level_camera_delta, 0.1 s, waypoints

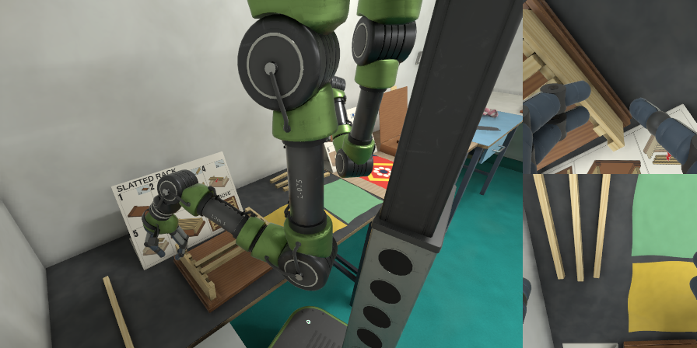R 230 459 1136, 0 100 0, 68 0 -74, 126, tips 0 -75 146, 12 74 147, -12 74 147. L -272 576 545, 3 100 0, -100 3 2, 32, tips 0 25 146, 12 -24 147, -12 -24 147. Base. Camera 734, -1 51 86, 100 2 0

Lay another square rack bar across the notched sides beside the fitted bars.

R500500500t500500500i500500500m500500500 L425501469498465502501t500500500i500500500m500500500 B500500500
